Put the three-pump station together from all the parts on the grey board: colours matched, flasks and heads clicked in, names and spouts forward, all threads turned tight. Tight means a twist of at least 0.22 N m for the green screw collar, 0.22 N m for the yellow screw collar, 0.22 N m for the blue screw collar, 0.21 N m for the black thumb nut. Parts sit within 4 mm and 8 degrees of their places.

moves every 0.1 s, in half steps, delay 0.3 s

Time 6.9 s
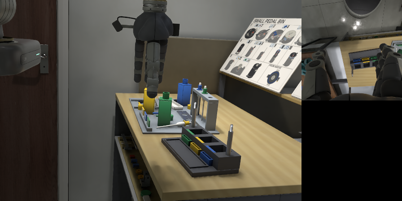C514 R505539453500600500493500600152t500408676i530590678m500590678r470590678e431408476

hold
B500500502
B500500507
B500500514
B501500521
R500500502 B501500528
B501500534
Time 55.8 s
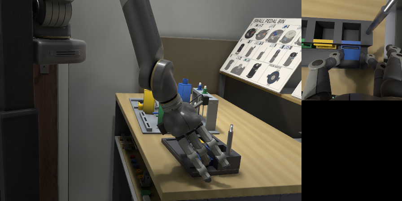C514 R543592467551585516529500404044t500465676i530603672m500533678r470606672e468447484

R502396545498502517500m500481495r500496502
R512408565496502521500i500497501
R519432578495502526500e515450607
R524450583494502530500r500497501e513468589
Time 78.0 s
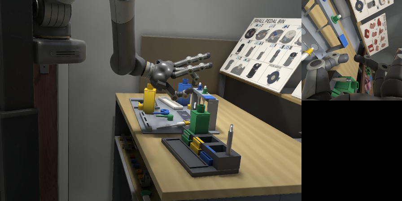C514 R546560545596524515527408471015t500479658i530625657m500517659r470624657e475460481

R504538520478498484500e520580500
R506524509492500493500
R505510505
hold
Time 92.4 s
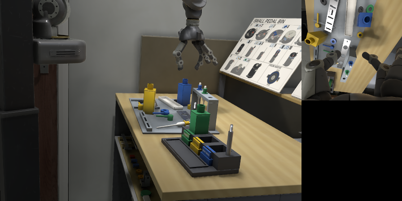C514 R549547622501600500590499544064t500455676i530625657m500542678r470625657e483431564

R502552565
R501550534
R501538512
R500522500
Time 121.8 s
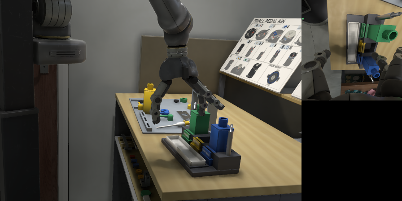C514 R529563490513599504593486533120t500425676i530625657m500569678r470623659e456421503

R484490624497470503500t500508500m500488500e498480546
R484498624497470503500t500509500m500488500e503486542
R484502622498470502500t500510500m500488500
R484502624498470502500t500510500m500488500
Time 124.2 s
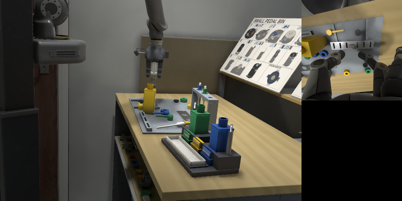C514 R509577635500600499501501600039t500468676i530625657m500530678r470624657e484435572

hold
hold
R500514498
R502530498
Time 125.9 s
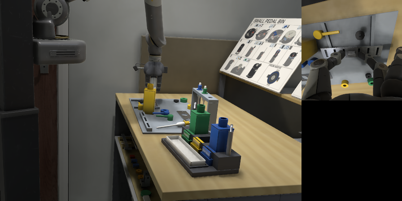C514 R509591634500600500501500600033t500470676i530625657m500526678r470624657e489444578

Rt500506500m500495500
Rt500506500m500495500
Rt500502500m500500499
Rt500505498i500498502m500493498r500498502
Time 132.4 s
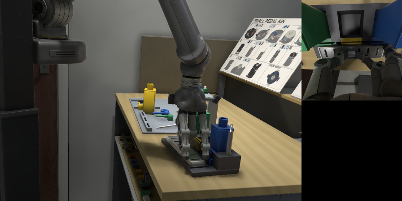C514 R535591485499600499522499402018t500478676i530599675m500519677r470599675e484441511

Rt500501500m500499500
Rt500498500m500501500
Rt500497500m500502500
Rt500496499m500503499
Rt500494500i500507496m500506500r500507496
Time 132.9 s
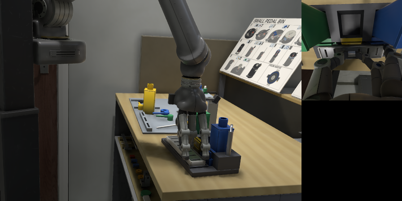C514 R535591485499600499522499402020t500477676i530599675m500521678r470599675e484441511

Rt500494500i500514491r500514491
Rt500496500i500519487m500504500r500519487
R500496500t500496500m500504500
R498480502t500489500i500511491m500512500r500511491
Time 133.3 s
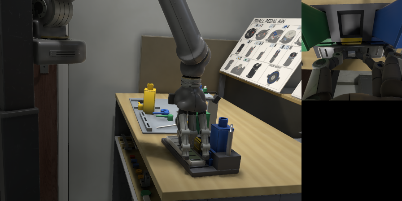C514 R535591485499600499522499402030t500472676i530603673m500525678r470603673e484441511

R498458509t500486500i500507494m500514500r500507494
R489440535500504500500r500505496
R482434569500506500500
R476442597498508502500i500501499m500502500r500501499
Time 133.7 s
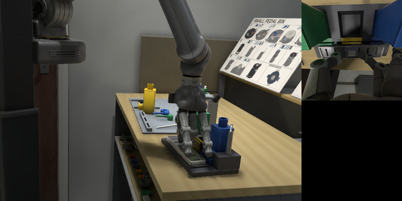C514 R535588485499600499522499402047t500464676i530621660m500534678r470620660e482438513

R471456611498508502500
R470466617500508500500
R468470617500510500500e469460562
R469470619500510502500
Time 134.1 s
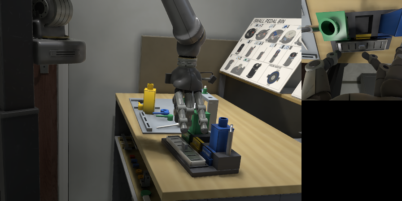C514 R531575502499600498517498402063t500456676i530624657m500542678r470624657e476425527

R471472619500508502500
R471474619500508502500
R469472619500510500500
R468472617500510500500
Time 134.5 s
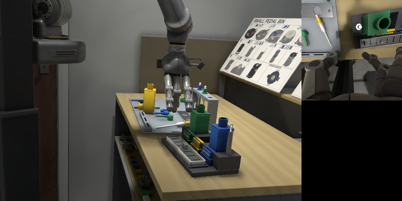C514 R524568528500600497510498401063t500455676i530624657m500542678r470624657e468417542

R468472617502510502500
R471472619502508502500
R471472619500508500500
R468476617500508500500e469490537
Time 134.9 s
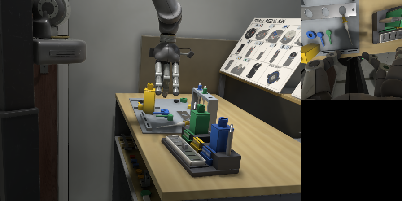C514 R517562554500600497502497400063t500455676i530624657m500542678r470624657e459411555

R470480617500510500500e474494532
R474490606500508500500e485502536
R477504591502506500500
R482518559502504502500
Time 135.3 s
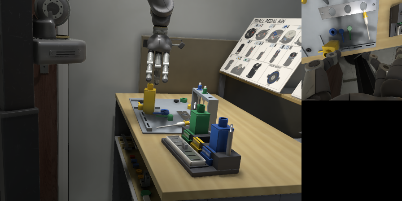C514 R510556580500600497496497400063t500455676i530624657m500542678r470624657e452409565

R492526528
R500520508
R500510502
R500502500
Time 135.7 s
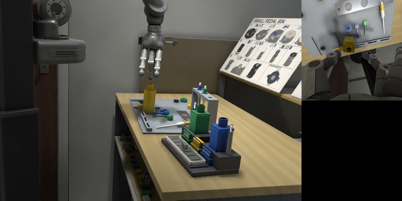C514 R506558597499600497491497400063t500455676i530624657m500542678r470624657e453411571

hold
R502500498500502500500
hold
R500500500
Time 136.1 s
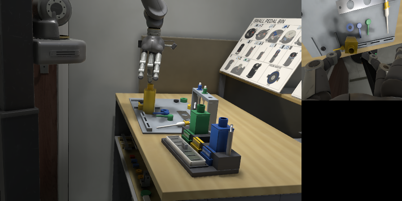C514 R506560597499600497491497400063t500455676i530624657m500542678r470624657e454412572

R498504500
R500518500
R500536500
R500552500
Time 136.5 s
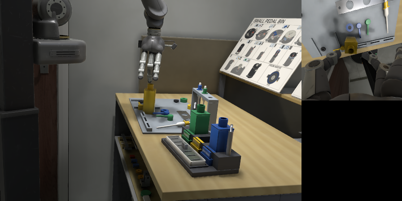C514 R506560597499600497490497401063t500455676i530624657m500542678r470624657e454412572

R500558500
R500550500500500498500
R500536500
R500520500
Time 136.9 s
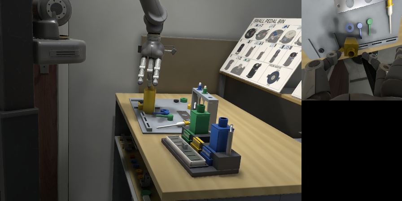C514 R506569597499600497490497401063t500455676i530624657m500542678r470624657e461417576

R500510500
hold
hold
hold
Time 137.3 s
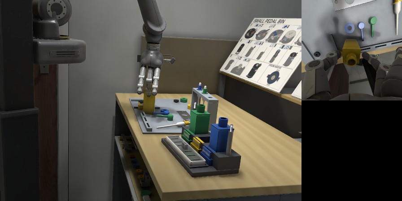C514 R506576597500600497490497401063t500455676i530624657m500542678r470624657e464420579

Rt500505500m500495500
hold
Rt500505500m500495500
Rt500505500m500495500
Rt500505500m500495500
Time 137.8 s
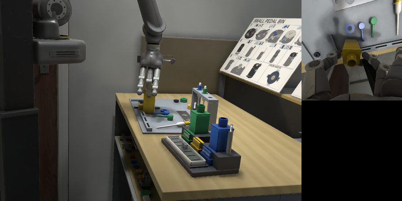C514 R506576597500600497490497401059t500457676i530624657m500540678r470624657e464420579

Rt500505500m500495500
Rt500505500m500495500
Rt500502499m500496499
Rt500506498i500495504m500489497r500495504
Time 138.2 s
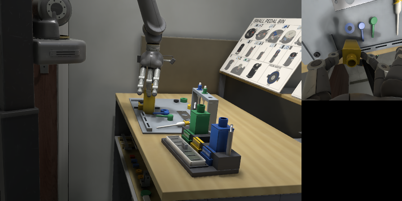C514 R506576597500600497490497401048t500463676i530624657m500534678r470624657e464420579

Rt500511497i500493506m500482495r500493506
Rt500513497i500492506m500481494r500492506
Rt500513497i500492506m500481494r500492506
Ri500492506r500492506
Ri500492505m500481495r500492505
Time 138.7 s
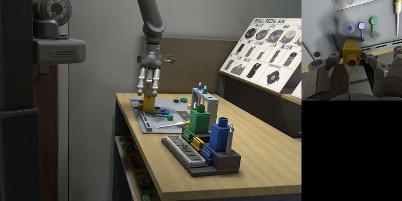C514 R506576597500600497490497401044t500464675i530618662m500532678r470618662e464420579

Ri500492505r500492505
R500488498i500492505r500492505
R502470498i500492505r500492505
R508450482500504500500i500492504r500492504
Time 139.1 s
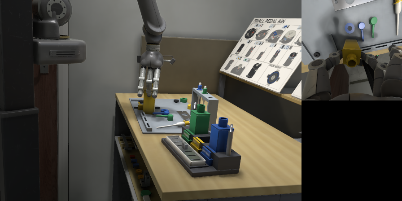C514 R506576597500600497490497401044t500464675i530608669m500532678r470608669e464420579

R520434453500514500500i500492504r500491504
R535432425500524500500
R541440407500530502500e483474442
R546450400500532502500
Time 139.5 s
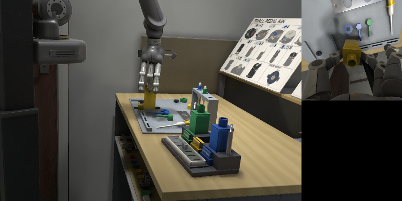C514 R508566593500600497486497401044t500464675i530598674m500532678r470598674e458414573

R549456395500534500500
R549460395500534500500
R547460396500534500500
R549460395500534500500
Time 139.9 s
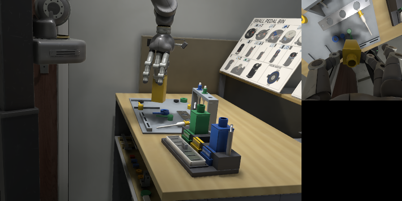C514 R518554571499600498462498407044t500464675i530596676m500532678r470595676e455410562

R548460393498532500500
R549462395498532500500
R549462395500534500500
R549460395500534500500e524512468
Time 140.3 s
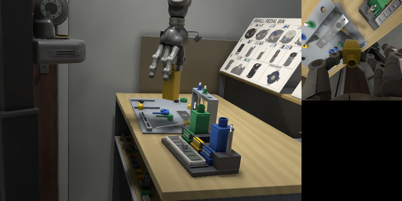C514 R528546548498600499440498420044t500464675i530595676m500532678r470595676e457410555

R548460393498534500500e528514467
R548462393498534500500
R549466395498534500500
R549484395500532500500
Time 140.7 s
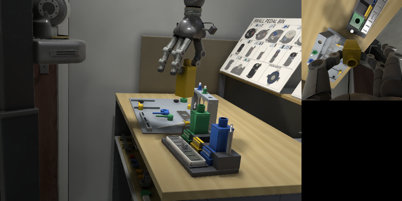C514 R539537524497600499421497438044t500464675i530595676m500532678r470595676e462412549

R547514398500532498500
R540552411498528498500
R529586436498520498500
R519602463500512498500
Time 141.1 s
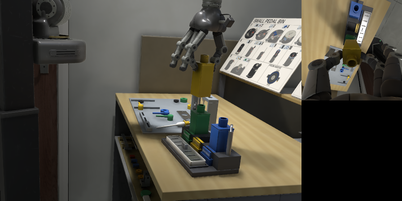C514 R550534501497600500408497460044t500464675i530595676m500532678r470595676e473420542

R508598482500506498500e540546477
R503580493498502498500e527534484
R500556500e517522494
R499532504500500498500
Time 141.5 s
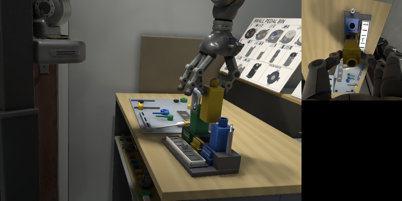C514 R554554491496600500404496471044t500464675i530595676m500532678r470595676e486433536

R498516502
hold
hold
hold
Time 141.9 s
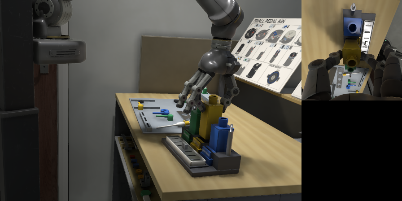C514 R554563491497600499404497471044t500464675i530595676m500532678r470595676e488436534

hold
R500500500
R500502500
R500504502
R500506502
R498506500
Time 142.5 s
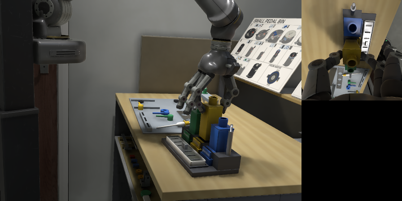C514 R554563491497600499404497471044t500464675i530595676m500532678r470595676e488436534

R498508500
R500508500
R500508500
R500506500
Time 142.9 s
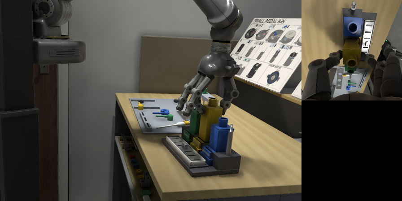C514 R554565491497600499404497471044t500464675i530595676m500532678r470595676e489437534

R498504500
hold
R500500500
hold
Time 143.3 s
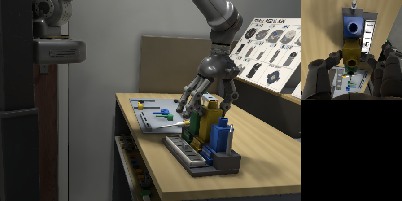C514 R554566491497600499404497471044t500464675i530595676m500532678r470595676e490438534

R500500500t500517495i500501499m500475492r500502500
R500510500t500529490i500504498m500459482r500504499
R500520500t500538484i500502499m500446471r500502499
R500526500i500500501r500499500
R500524500498500500500t500538484i500498501m500445470r500498501
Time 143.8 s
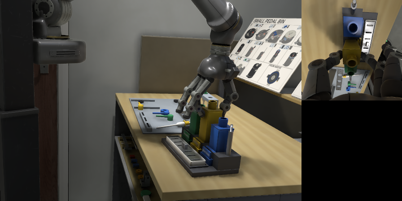C514 R554567491497600499404497471043t500465675i530597675m500532678r470597675e490438534

R498522500t500537485i500497501r500498501
R500520500
R500520500
R500520500
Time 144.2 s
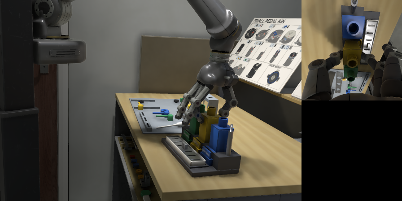C514 R554573491497600499404496471042t500466675i530596676m500532677r470596676e492442534

R498524500
R498532500
R498536500
R497534503
